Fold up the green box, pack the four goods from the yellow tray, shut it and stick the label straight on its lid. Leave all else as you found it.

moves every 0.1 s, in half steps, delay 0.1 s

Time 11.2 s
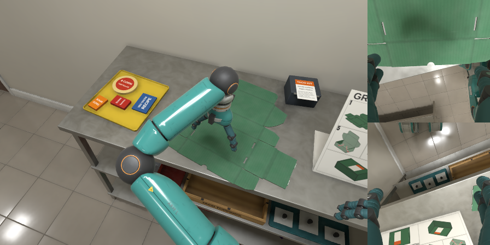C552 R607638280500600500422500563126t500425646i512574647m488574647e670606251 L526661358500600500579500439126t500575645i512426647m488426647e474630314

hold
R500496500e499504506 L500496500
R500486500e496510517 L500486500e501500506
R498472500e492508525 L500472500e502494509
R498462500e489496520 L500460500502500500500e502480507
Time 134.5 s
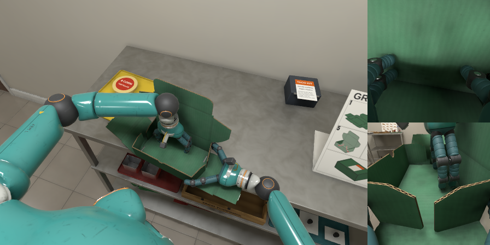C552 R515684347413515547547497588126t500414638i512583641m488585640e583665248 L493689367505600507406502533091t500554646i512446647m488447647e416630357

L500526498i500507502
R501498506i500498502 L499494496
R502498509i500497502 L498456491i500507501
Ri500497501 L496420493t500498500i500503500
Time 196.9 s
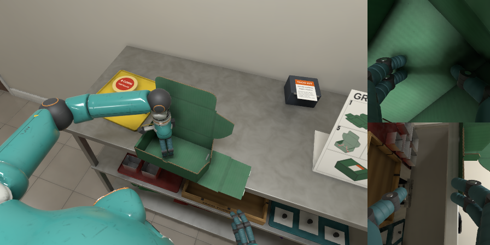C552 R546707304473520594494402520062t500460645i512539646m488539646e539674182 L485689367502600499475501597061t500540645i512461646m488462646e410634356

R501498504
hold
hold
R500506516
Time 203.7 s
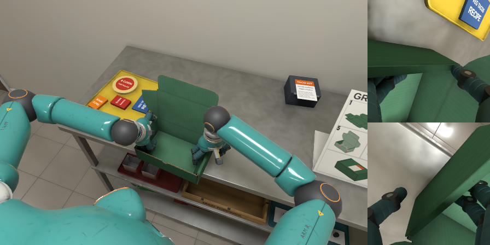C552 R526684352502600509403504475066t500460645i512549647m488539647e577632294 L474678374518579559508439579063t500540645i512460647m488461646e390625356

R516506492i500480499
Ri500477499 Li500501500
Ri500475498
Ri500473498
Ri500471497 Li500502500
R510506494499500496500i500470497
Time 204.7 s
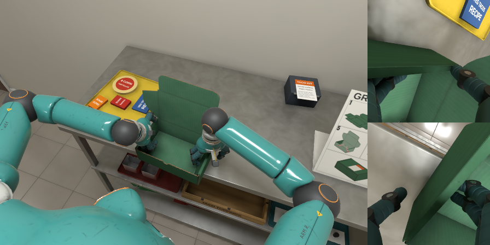C552 R524685350502600507401503489060t500460645i512535646m488539647e576634294 L475678373519579559507439579062t500540645i512459647m488461646e391625356

R503520478500548502500i500485498 Lt500499500
R508520477500540502500i500489499
R515518479498524500500i500492500 Li500505500
R521514482i500493500
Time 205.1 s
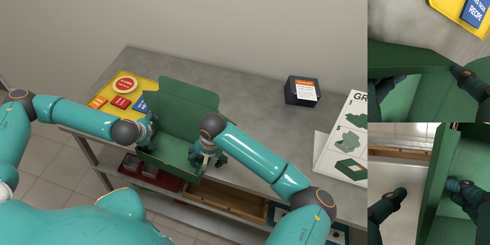C552 R523687347501600508403500522056t500460645i512529644m488539647e576638292 L474678373519579559507439579063t500540645i512460647m488461646e391625356

R523514483i500493501 Li500505500
R523514483i500490501
R524512485i500487500 Li500505500
R522510485 L490506508501500504500
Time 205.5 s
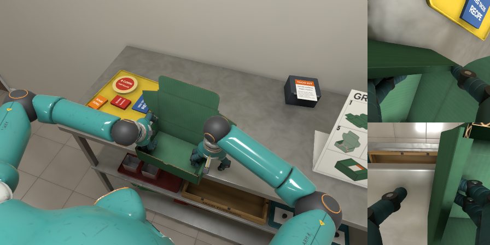C552 R525687345501600508404499527063t500460645i512541647m488539647e579638290 L474678373519579559507439579063t500540645i512460647m488461646e391625356

R522510485m500497499 Li500505500
R524508485i500477498 Li500506500
Ri500474498m500493499
Ri500471497m500490499
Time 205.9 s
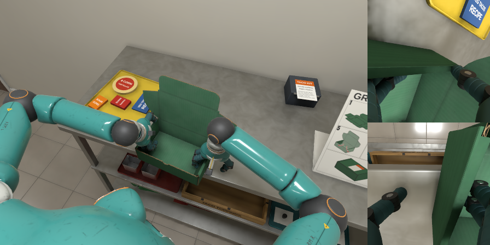C552 R527687344500600508404498527070t500460645i512549647m488546647e581638288 L475678373519579559507439579063t500540645i512460647m488461646e391625356

Ri500468497m500488499 Lt500498501
Ri500467496m500487499
Ri500465495m500486499 Li500507500
Ri500463495m500485499 L488508507
Ri500462494m500484498
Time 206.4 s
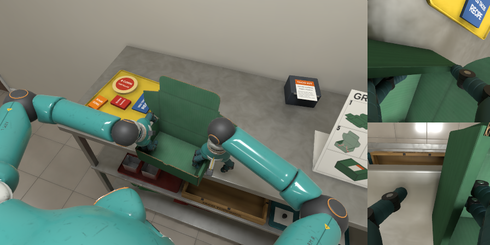C552 R527687343500600508404498526069t500460645i512549647m488545647e581638288 L475678373519579559507439579063t500540646i512459647m488461646e391625356

Ri500462493m500484498 Li500508499
Ri500463493
Ri500466493 Lt500498499
R515506496499500496500
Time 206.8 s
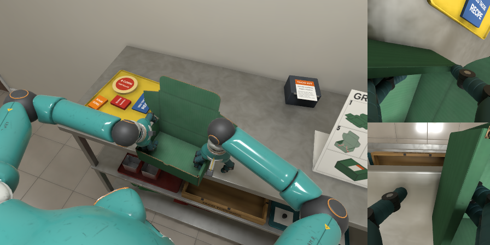C552 R528687343501600507403499526059t500460645i512538646m488535646e581638288 L475678373519579559507439579063t500540646i512460647m488461646e391625356

Rm500498500 Li500508499
Ri500474494m500499501 Li500508500
Rm500500501
R511504497497496495500i500475494m500501501 Li500509500
R511502498497490495500i500475494m500502500 L490508506501502506500
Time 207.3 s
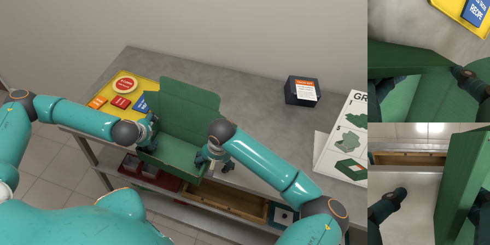C552 R528687343501600508404499526057t500460645i512535646m488533646e581638288 L475678373519579559507439579063t500540645i512460646m488461646e391625356

R510502502499484496500i500476495m500503500 L493508502501504506500
R510500502499482498500i500477495m500504500 L496508501501506506500
R507496504502478492500m500504500 L496508499
R504490507508468483500i500479495
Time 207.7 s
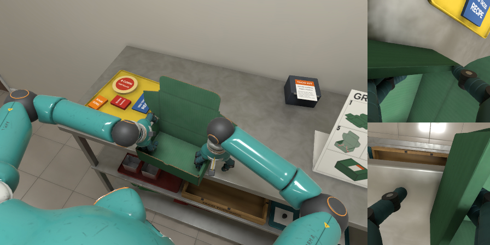C552 R528687344502600507402501517058t500460645i512535646m488536646e581637288 L475678373520579558509439579063t500542645i512462647m488461646e391625356

R500484510513460479500i500480496 L493508504501502504500t500495500
R498484510516456477500i500481496 Li500506499
R498484510518456476500i500483496
R500484510518456476500i500485496 Lt500494500i500505499
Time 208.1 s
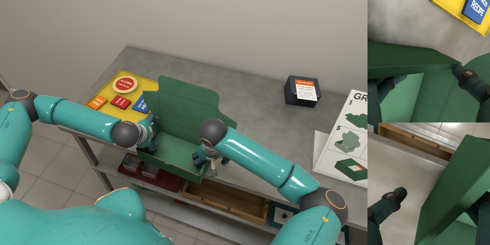C552 R527684346512598517401513492058t500460645i512533646m488538646e580633291 L476678372520579559509439579063t500542645i512463647m488461646e392626356

R498482510517460473500i500486497
R495484505518464469500i500488497 Lt500494500
R492484500521468466500i500489497 Lt500494500i500504500
R490484498524470463500i500490498 L491506504i500503500
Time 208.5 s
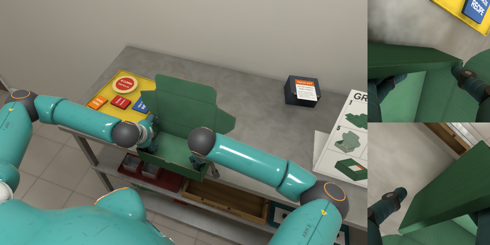C552 R526680349522591535411534468058t500460645i512532646m488538646e579630294 L476679372520579559510439579061t500540645i512463646m488461646e392626356

R490486498519472464500i500492498
R490490500508470469500i500493499 Lt500495500i500502500
R491494502496470474500i500494499
R493498504491472479500i500495499
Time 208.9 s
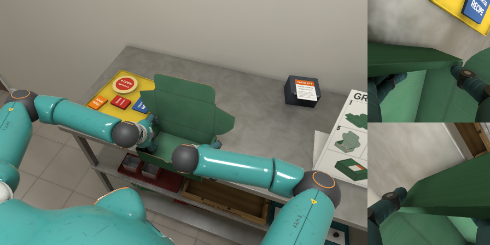C552 R523677349534579551430557457058t500460645i512533646m488539646e575627298 L476678372520578559510439578061t500540646i512463646m488461646e392626356

R495502505489476485500i500496499 Li500502500
R496508501i500496499 Lt500496500i500501500
R499512496i500497499 Li500501501
R499514496497492495500i500498500 Lt500503500
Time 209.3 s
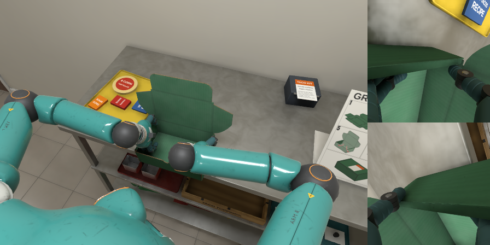C552 R522677350534579551442560445061t500458645i512534646m488539646e574624300 L475679372519579558511439579057t500536646i512462646m488461646e391626356

R499512496i500499500 Lt500504500i500501501
Rt500503500i500501500 Lt500504500i500502500
Lt500505500
Rt500504500i500502500 Lt500505500
Ri500503500 Lt500506500
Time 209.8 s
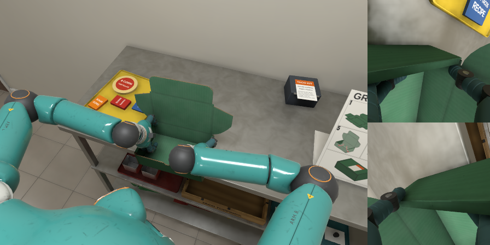C552 R522679350534579551442561445061t500459646i512535646m488539646e574625300 L475679372519579558511440579059t500537645i512462647m488461646e391626356

R499506496i500504500
R500510498i500504500 Lt500506500i500501500
R500514500t500504499i500505500 Lt500507500
R500516500i500505501
R500512500498498500500i500506501 Lt500507501
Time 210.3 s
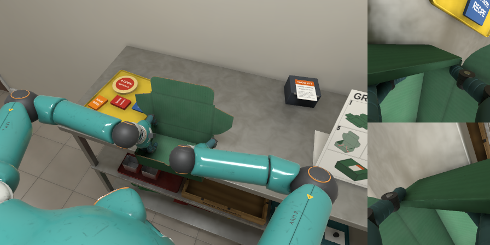C552 R522680351534579552442561446061t500459645i512536646m488539646e574625300 L475679372519579558511440579060t500538645i512462647m488461646e391626356

R502506500506504508500t500504500 Li500500499
R505498503515510516500i500505501 Lt500507501
R505494503518514521500
R503490503516514518500t500499500 L500496500501498502500i500498500
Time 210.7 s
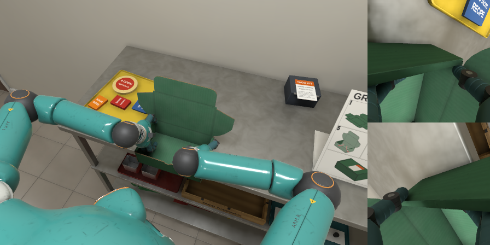C552 R523681352531578555433559454060t500463645i512542647m488539646e576628297 L475679373519579558511439579064t500543646i512463646m488461646e391626356

R500486502510506509500t500498500 L501494494501496504500t500501500
R498482501504498501500t500497500i500498500 L503492488501494506500t500498500
R496482501503496497500i500497499 L503490488502492507500t500496499
R496486501499492494500 L502492490503490505500
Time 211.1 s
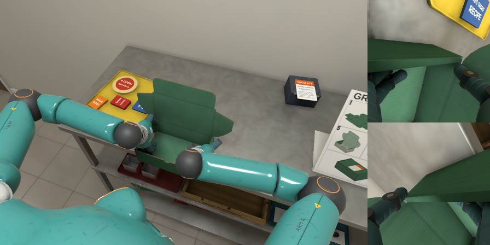C552 R523677352528576559428558461062t500461645i512542647m488539646e578629295 L475678371514579560510439578066t500544646i512461646m488461646e394625357

R495494503491484487500 L499496496500488498500t500497500
R492496506486476482500i500499500 L496498499498486491500
R490498508484472480500 L494498501499486487500
R493500504487478485500 L494498501500488490500
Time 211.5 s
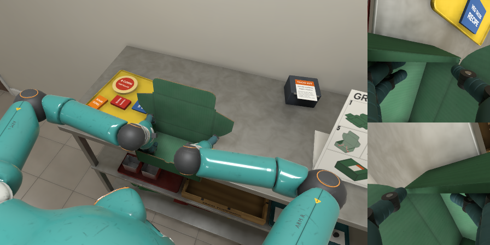C552 R522676353528577558440561448062t500460645i512539646m488539646e577625297 L474677370511578561502438579062t500540646i512461646m488461646e397626357

R497500503494488492500
hold
hold
hold
hold
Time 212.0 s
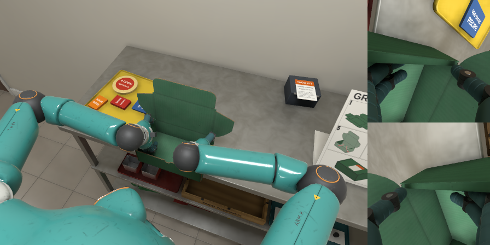C552 R521676354528578557448562441061t500460645i512539646m488539646e576622298 L474676370511578562496438579062t500540646i512461646m488461646e396627357

hold
R499502498
R499502496
R499502498
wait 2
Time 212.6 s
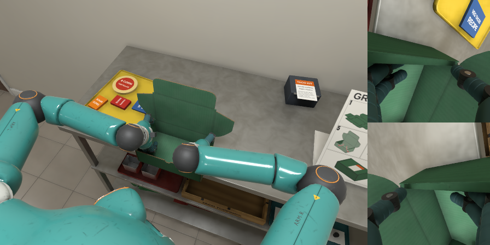C552 R521676353528578557448562441061t500460645i512539646m488539646e576622298 L474676370511578562496438579062t500540646i512461646m488461646e396627357

R501504502496500499500 L500504510498504500500
R505508505493500496500 L498506518498508501500
R503510505 L497510514497508503500
R501512502499500498500 L497512505
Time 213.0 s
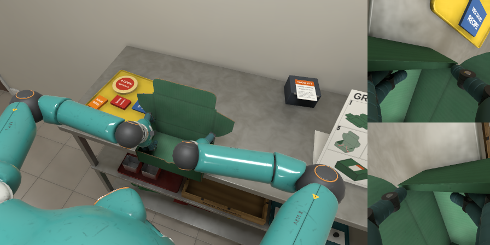C552 R521677354529579554449561439061t500460645i512539646m488539646e575622299 L474677373513579560500439579062t500540646i512461646m488461646e394626357

R502512499 L498516501
R502512499500498498500 L498516501i500500501
R502516500 L498516501500502502500
R504516501498498500500 Lt500497500
